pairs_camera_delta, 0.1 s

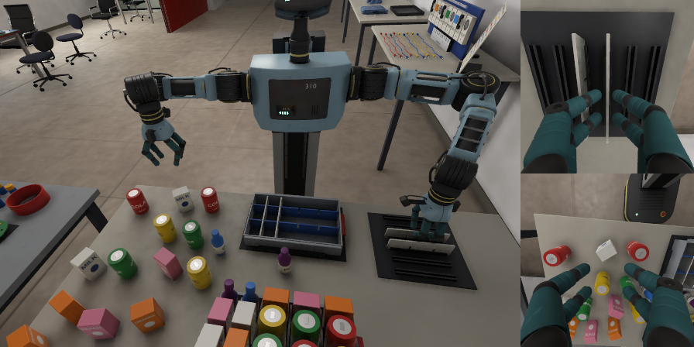R -282 -47 801, 6 75 66, 99 1 -11, 45, tips 19 -30 131, 19 31 131, -19 31 131, -19 -31 131. L 466 162 753, 6 75 66, 18 -66 73, 14, tips 18 15 131, 19 -15 131, -19 -15 131, -19 15 131. Base. Camera 703, -6 -75 -66

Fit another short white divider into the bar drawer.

R: position x=+0 y=+0 z=+0 grip=+1 thumb thumb_x=+0 thumb_y=+0 thumb_z=+0 index index_x=+0 index_y=+0 index_z=+0 middle middle_x=+0 middle_y=+0 middle_z=+0 ring ring_x=+0 ring_y=+0 ring_z=+0 | L: position x=+1 y=+9 z=+7 rotation rx=-0.2 ry=+0.0 rz=+0.0 grip=-1 thumb thumb_x=+0 thumb_y=+0 thumb_z=+0 index index_x=+0 index_y=+0 index_z=+0 middle middle_x=+0 middle_y=+0 middle_z=+0 ring ring_x=+0 ring_y=+0 ring_z=+0 | base forward=+0 left=+0 turn_left=+0.0
